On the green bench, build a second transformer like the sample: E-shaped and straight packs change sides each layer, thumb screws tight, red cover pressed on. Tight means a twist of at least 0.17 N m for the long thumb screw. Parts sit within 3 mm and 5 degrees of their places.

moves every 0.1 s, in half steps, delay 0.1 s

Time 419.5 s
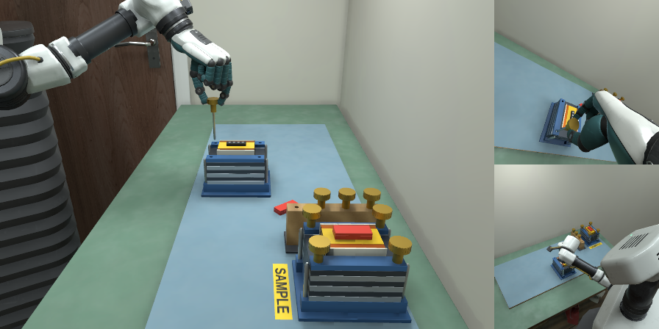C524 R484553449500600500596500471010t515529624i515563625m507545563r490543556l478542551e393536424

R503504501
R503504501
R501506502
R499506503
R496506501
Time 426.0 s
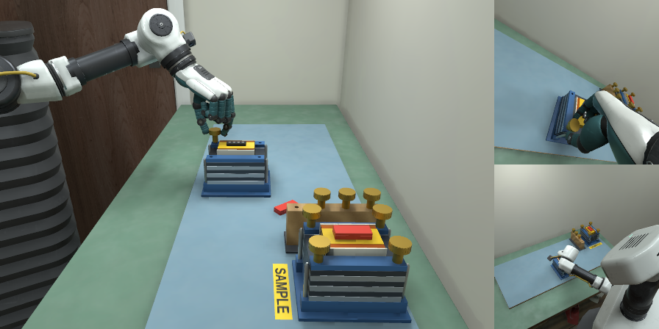C524 R484570449500600500596500471016t516524624i516566625m507545569r490542562l479540556e387540427

Rt485508500i513493500
Rt493509499i507491499
Rt503512499i498488498
Rt510514498i492485496
Rt514510499
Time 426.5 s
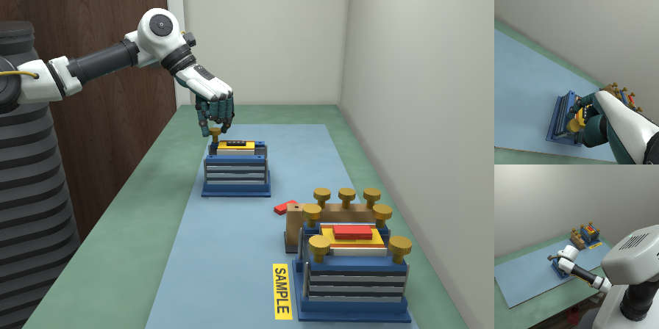C524 R484570449500600500596500471003t500533624i530557625m507545569r490542562l479540556e387539427

Ri494490496
Ri494490495
Rt513510498
Rt513511497i493489495
Rt514512496
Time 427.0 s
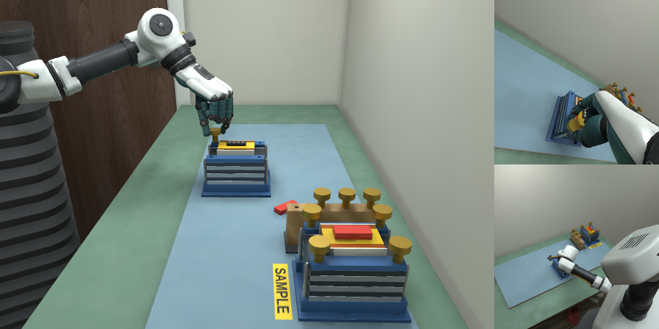C524 R484570449500600500596500471005t504532625i526558625m507545569r490542562l479540556e387539427

Rt514513495i494487494
Rt513515495i495486495
hold
Rt504500500i497501500
Rt502498499i500503500
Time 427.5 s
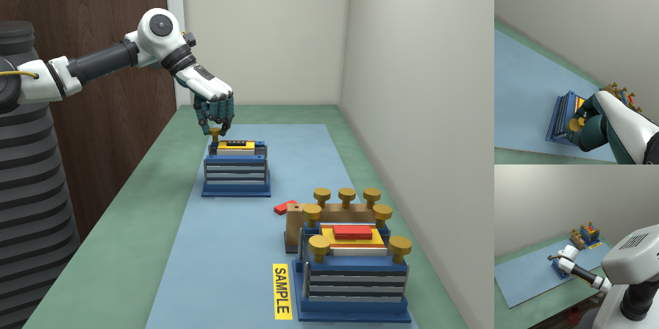C524 R484570449500600500596500471010t516528625i515562626m507545569r490542562l479540556e387539427

Rt501495500i500505500
Rt499496499
Rt492498500i506502500
Rt485503500i512497500
Rt484507500i515493500
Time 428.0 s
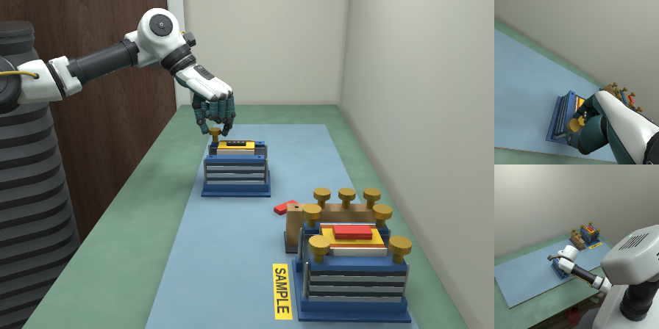C524 R484570449500600500596500471017t515523624i516567626m507545570r490542562l479540556e387540427

Rt490509500i510492499
Rt500511499i502490498
Rt508514499i494487497
Rt512515498i492485495
Rt513509499i494489496
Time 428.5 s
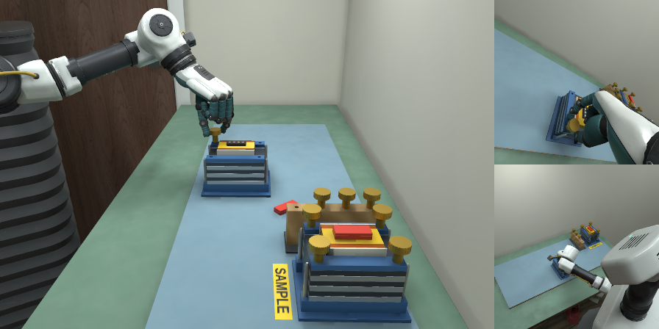C524 R484570449500600500596500471002t501534624i529556625m507545570r490542562l479540556e387539427

Ri494490496
Rt513509498i493490495
Rt513511497
Rt513512496i493488494
Rt513514495
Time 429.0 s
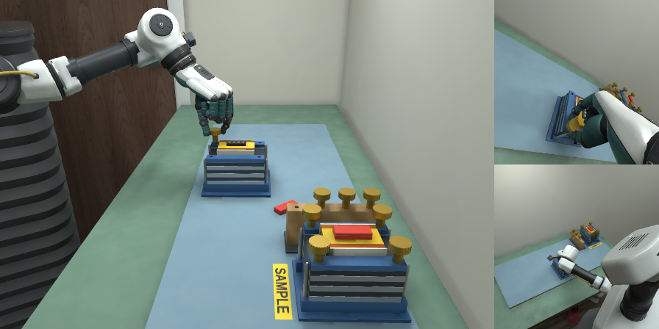C524 R484570449500600500596500471006t506531625i525559625m507545570r490542562l479540556e387539427

Rt512515495i495487495
Rt510516495i497486495
hold
Rt503499499i498502500
Rt502496499i499505500
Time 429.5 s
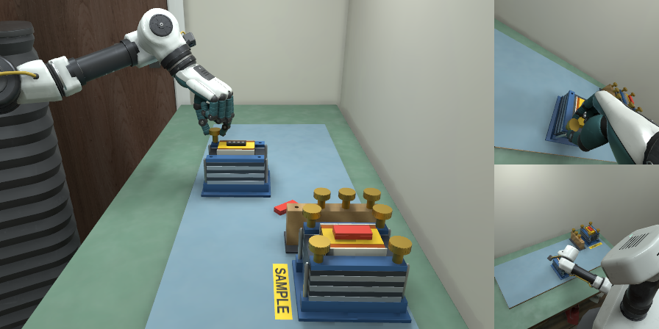C524 R484570449500600500596500471010t515528625i516562625m507545570r490542562l479540556e387539427

Rt500495500i499505500
Rt495497500i503503500
Rt488501500i510499500
Rt484506500i514495500
Rt486508500i513493500
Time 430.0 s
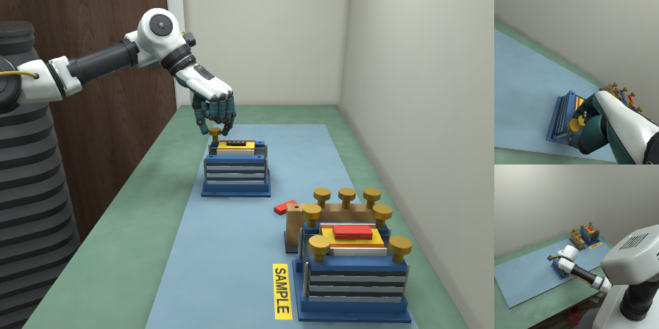C524 R484570449500600500596500471017t511524624i519567626m507545570r490542562l479540556e387540427

Rt495509500i505491499
Rt506512499i497488497
Rt512515498i492485495
Rt513509499i493489496
hold
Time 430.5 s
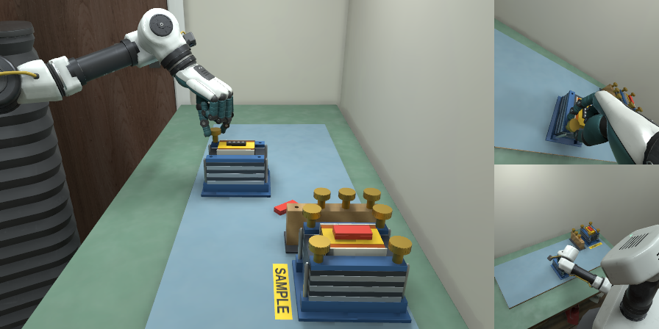C524 R484570449500600500596500471001t502535624i529556625m507545570r490542562l479540556e387539427

Rt513509498i494489496
Rt513510497i494489495
Rt513511496i494489495
Rt513513495i494488494
Rt512514495i494487494
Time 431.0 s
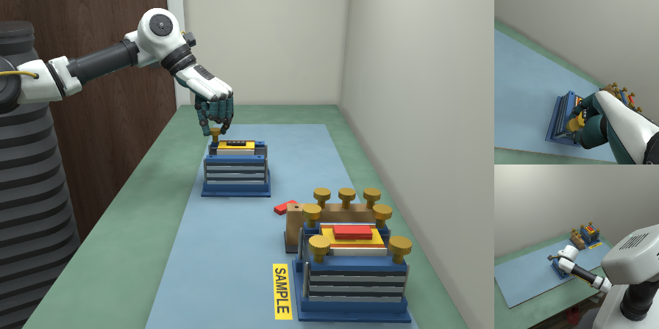C524 R484570449500600500596500471007t507531624i524560626m507545570r490542562l479540556e387539427

Rt511515495i495486495
hold
Rt503500499i498501500
Rt502497500i500504500
Rt501495500i499505500
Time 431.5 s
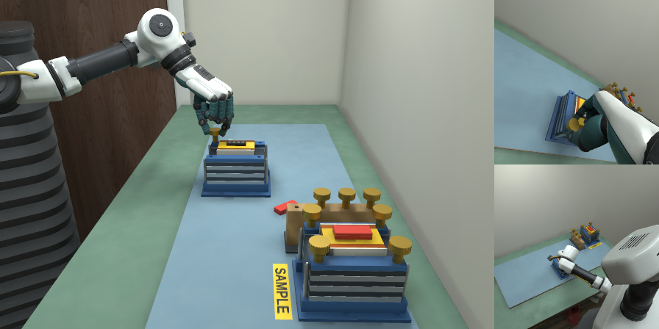C524 R484570449500600500596500471011t516528624i515562625m507545569r490542562l479540556e387540427

Rt498497500i502504500
Rt491499500i508501500
Rt485504500i513496500
Rt484507500i514493500
Rt491509500i508492500
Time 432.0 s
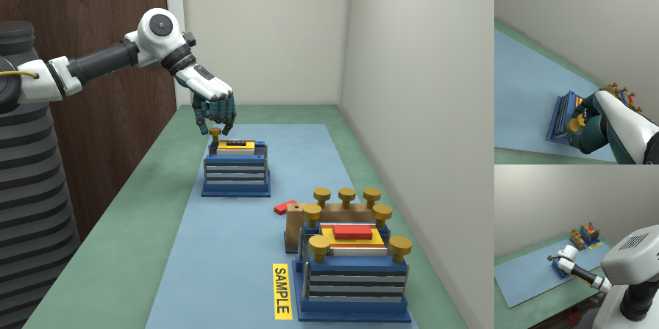C524 R484570449500600500596500471016t508525624i523566626m507545570r490542562l479540556e387539427

Rt502511499i500489498
Rt510514498i493486496
Rt512514498i492485495
Rt512508499i493489496
Rt513508499
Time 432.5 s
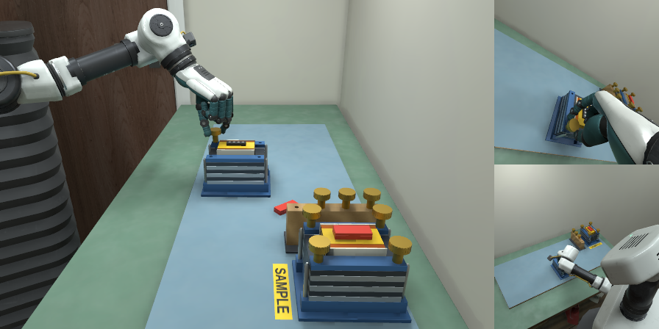C524 R484570449500600500596500471001t502535624i528557625m507545570r490542562l479540556e387539427

R498498501t513509498i494489495
Rt513511497i494489495
Rt513512496i494488494
Rt513513495i494487494
Ri495486495
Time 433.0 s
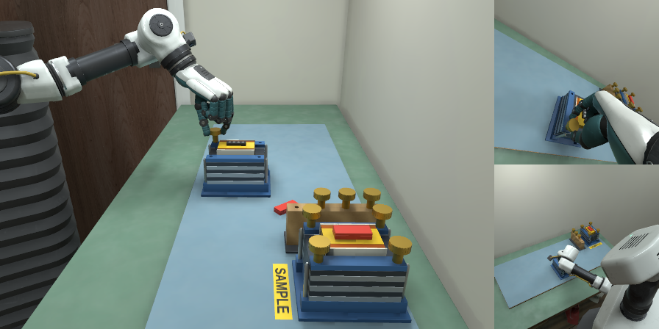C524 R484570449500600500596500471007t508530625i523560626m507545570r490542562l479540556e387539427

Rt510515495
Rt509516495
Rt503498500i497503500
Rt502495500i498505500
Rt500495500
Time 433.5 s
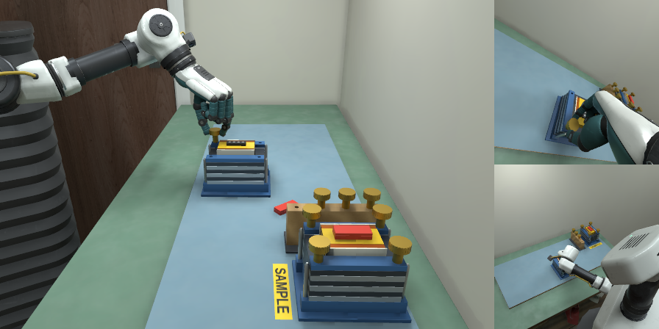C524 R484570449500600500596500471011t515528624i516562626m507545570r490542562l479540556e387539427

Rt494498500i505503500
Rt487502500i511499500
Rt484507500i515494500
Rt488508499i511492499
Rt497510499i503490498
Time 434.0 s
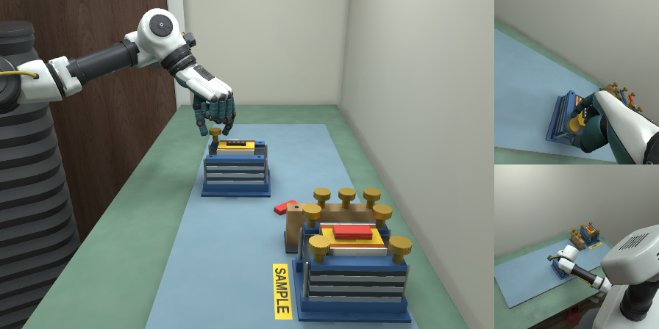C524 R484570449500600500596500471014t505526625i526565626m507545570r490542562l479540556e387539427

Rt507513499i495487497
Rt512515498i492485495
Rt513508499i493489496
Rt513508499
Rt513508498i494489495
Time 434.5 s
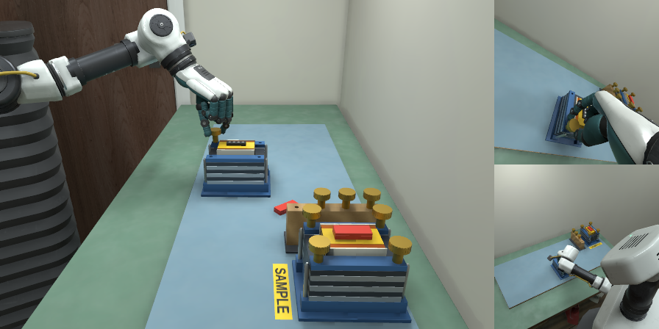C524 R484570449500600500596500471001t502535624i528557625m507545570r490542562l479540556e387539427

Rt512510497i494489495
Rt513511496i494488494
Rt513513496i494488495
Rt512514495i494487494
Rt511515495i496486495
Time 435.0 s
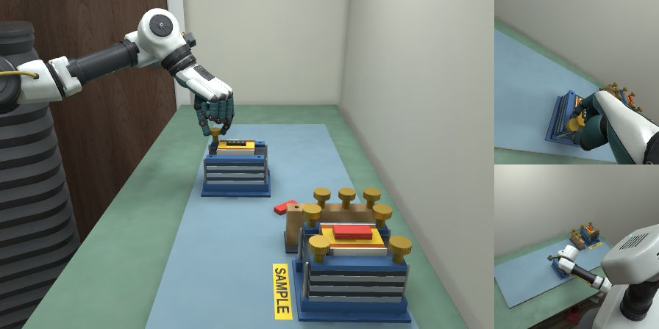C524 R484570449500600500596500471008t509530624i522561625m507545570r490542562l479540556e387539427

Ri498485495
Rt503499500i498501500
Rt502496500i498504500
Rt501495500i499505500
Rt497497500i503503500
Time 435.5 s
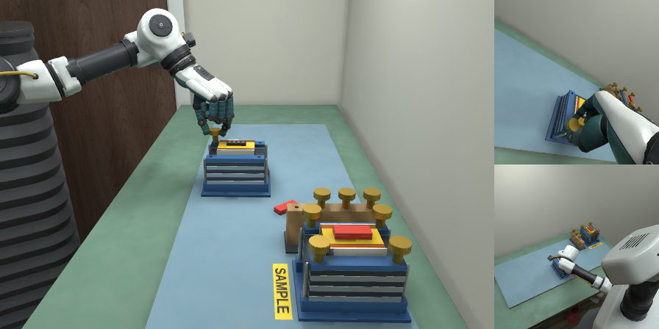C524 R484570449500600500596500471013t515527624i515564626m507545570r490542562l479540556e387539427

Rt490500500i509500500
Rt485505500i514496500
Rt485508500i513493500
Rt493509499i507492499
Rt503512499i498489498
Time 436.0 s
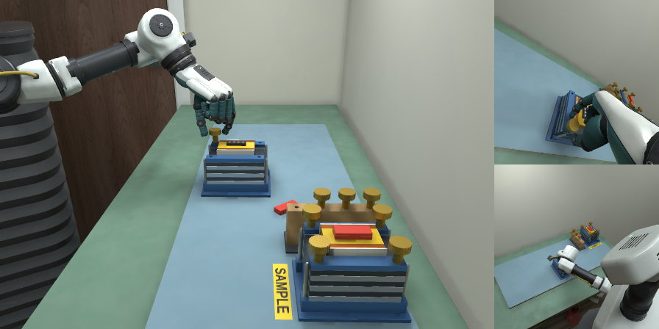C524 R484570449500600500596500471012t502527625i528563626m507545570r490542562l479540556e387539427

Rt511514498i493485496
Rt514509499i493488496
hold
Ri493489495
Rt512510498i493489495
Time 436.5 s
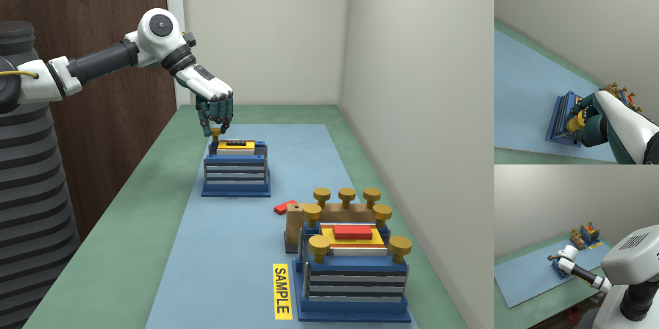C524 R484570449500600500596500471002t504534624i528557625m507545570r490542562l479540556e387539427

Rt512511497
Rt513512496i494488495
Rt513513495i495487494
Rt512514495i495486494
Rt510516495
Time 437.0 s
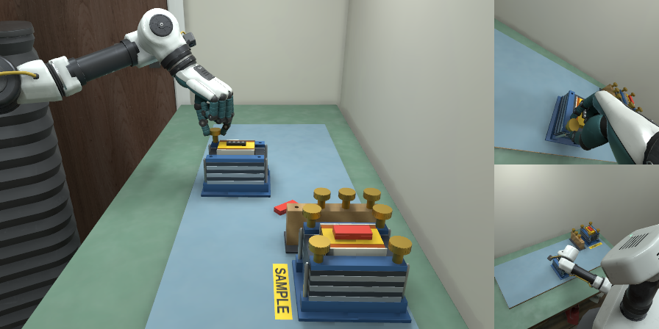C524 R484570449500600500596500471009t510529625i521561626m507545570r490542562l479540556e387539427

Rt505500500i497501500
Rt503498499i498503500
Rt502495499i499505500
Rt499496500i500504500
Rt492498500i506502500
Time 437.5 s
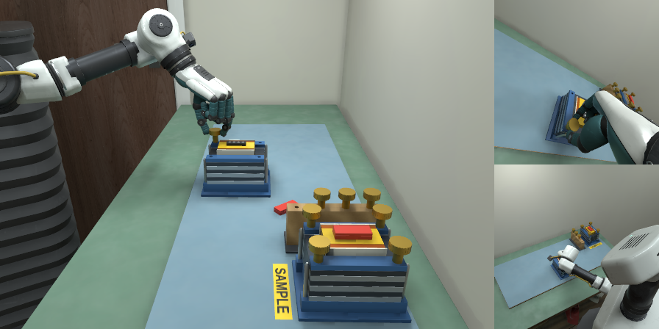C524 R484570449500600500596500471014t516526624i515565625m507545570r490542562l479540556e387540427

Rt486503500i512497500
Rt484507500i515493500
Rt490509500i510492500
Rt500511500i502490499
Rt508514498i494487496
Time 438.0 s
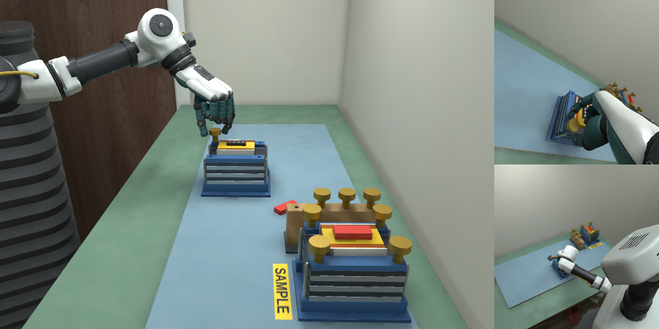C524 R484570449500600500596500471009t500529624i530561626m507545570r490542562l479540556e387539427

Rt512515498i492485495
Rt512508499i493489496
Rt513508499
Rt513509498i494489495
Rt513510497i494489495
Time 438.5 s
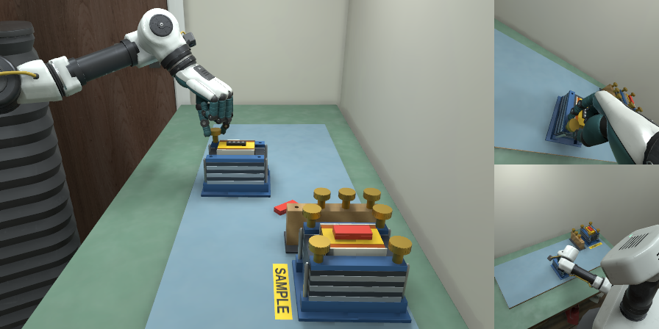C524 R484570449500600500596500471003t504533625i527558626m507545570r490542562l479540556e387539427

Rt513512496i493488494
Ri493487494
Rt512514495
Ri497485495
Rt509516494i499485495
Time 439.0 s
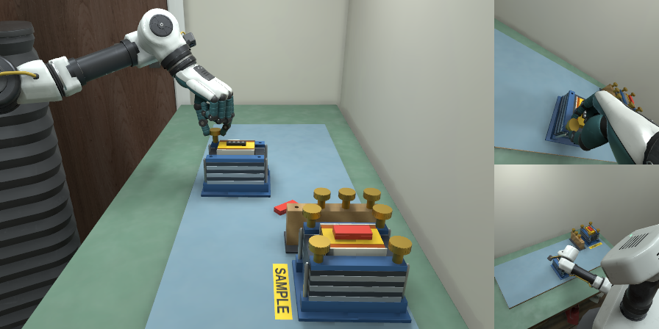C524 R484570449500600500596500471009t512529625i518562626m507545570r490542562l479540556e387539427

Rt503499499i498502500
Rt502496500i499505500
Rt500495500
Rt495497500i504503500
Rt488501500i510499500
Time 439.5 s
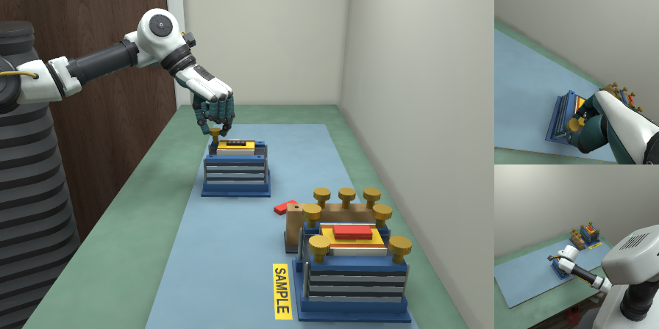C524 R484570449500600500596500471015t517525624i515566626m507545570r490542562l479540556e387540427

Rt484506500i515495500
Rt486508500i513493500
Rt495510500i505491499
Rt505512499i496488497
Rt512515498i492485495
